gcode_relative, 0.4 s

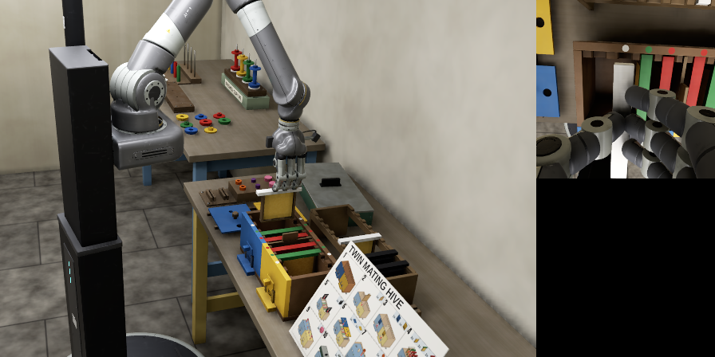R 442 -166 273, 0 0 -100, -17 -99 0, 0, tips 0 -12 176, 30 8 178, 0 8 179, -30 8 178. Base. Camera -470 -1529 1083, 48 76 -44, 86 -50 6

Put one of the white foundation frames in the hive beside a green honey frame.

G91 G1 X0.1 Y-0.5 Z-39.3
